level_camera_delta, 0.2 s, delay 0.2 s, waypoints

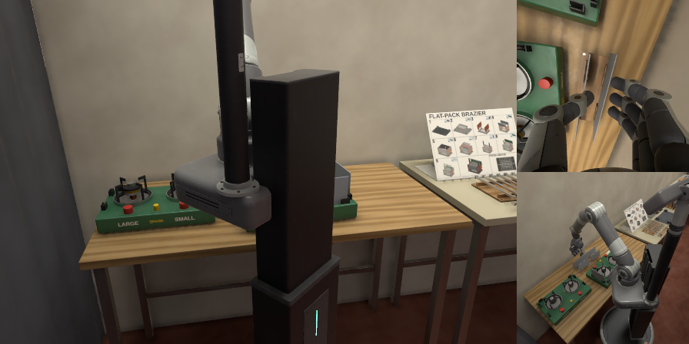R -74 453 1503, -3 100 8, -31 -9 95, 26, tips 0 -28 176, 30 22 178, 0 22 178, -30 22 178. Base. Camera 656, -1 36 93, 100 3 0

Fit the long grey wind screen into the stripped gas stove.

R570530530502508500480t500510497i500495498m500495499r500494498
